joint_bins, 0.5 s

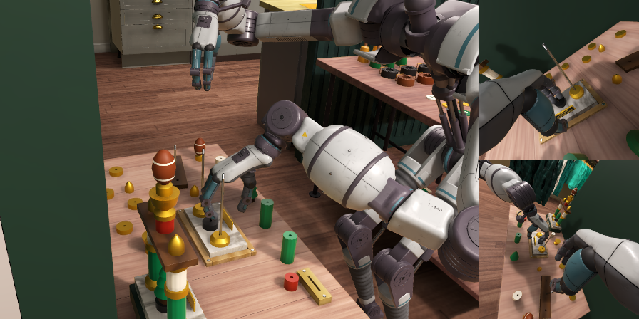R joints 96 57 -46 118 87 -79 1, 655 -182 295, 0 0 -100, 58 82 0, 47, tips 21 24 153, 34 91 155, 9 92 155. L joints 79 41 -57 121 30 -88 60, 694 89 69, 2 -2 -100, -100 5 -2, 54, tips 21 -25 153, 34 -101 155, 9 -98 156. Torso joints 380. Base. Camera 1096 944 698, -39 -79 -47, -91 41 6

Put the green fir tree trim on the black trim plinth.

128 128 128 128 128 128 128 101 128 128 128 128 128 128 128 128 128 133 131 123 152 144 130 112 100 128 128 128 128 132 127 128 132 127 127 128 128 128
